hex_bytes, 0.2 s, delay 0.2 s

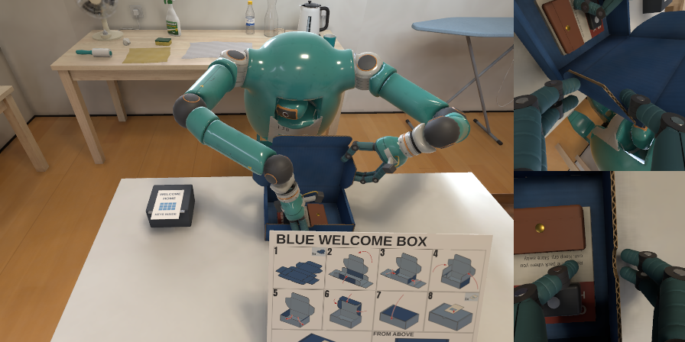R 143 701 576, 37 93 -3, 0 -3 -100, 48, tips 0 -33 145, 12 32 146, -12 32 147. L 273 553 681, -65 70 31, -63 -72 29, 47, tips 0 33 145, 12 -30 146, -12 -33 147. Base. Camera 734, 1 64 77, 100 -1 0

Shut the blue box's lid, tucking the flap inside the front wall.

8008008008008008009B48008008008008008008008008007C27AC6F58188FE6569E68008008008007EF800800800800800800800
